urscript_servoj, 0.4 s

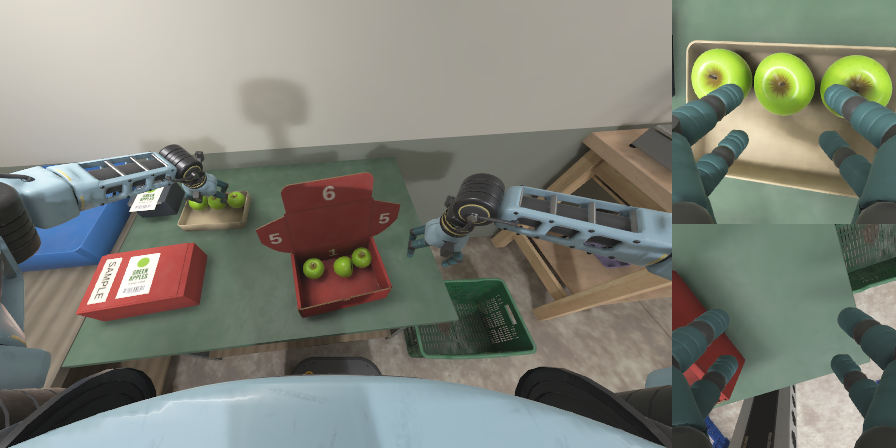R joints 82 69 -98 126 -106 76 -14, 393 -236 134, 8 2 -100, -28 -96 -4, 70, tips 18 -43 131, 19 43 131, -19 43 131, -19 -43 131. L joints 91 49 -119 71 -106 48 -49, 622 406 95, 38 21 -90, 13 -98 -17, 52, tips 19 34 131, 19 -34 131, -19 -34 131, -19 34 131. Torso joints 771. Base. Head 0 55. Camera 126 0 640, 57 0 -82, 0 -100 0
servoj([1.4283, 1.1963, -1.7114, 2.2007, -1.8414, 1.3221, -0.2417]) # right
rq_move(96) # right
set_thumb([0.018, -0.043, 0.131]) # right
set_index([0.019, 0.043, 0.131]) # right
set_middle([-0.019, 0.043, 0.131]) # right
set_ring([-0.019, -0.043, 0.131]) # right
servoj([1.5819, 0.8544, -2.0782, 1.2478, -1.8483, 0.8447, -0.8595]) # left
rq_move(137) # left
set_thumb([0.019, 0.034, 0.131]) # left
set_index([0.019, -0.034, 0.131]) # left
set_middle([-0.019, -0.034, 0.131]) # left
set_ring([-0.019, 0.034, 0.131]) # left
set_torso([0.771])
set_base([0.000, 0.000, 0.0000])
set_head([-0.0023, 0.9581])

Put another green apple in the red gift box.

servoj([1.4284, 1.1940, -1.7113, 2.1985, -1.8405, 1.3228, -0.2417]) # right
rq_move(94) # right
set_thumb([0.018, -0.044, 0.131]) # right
servoj([1.4655, 0.8408, -1.9970, 1.0724, -1.6400, 0.7233, -1.0783]) # left
rq_move(136) # left
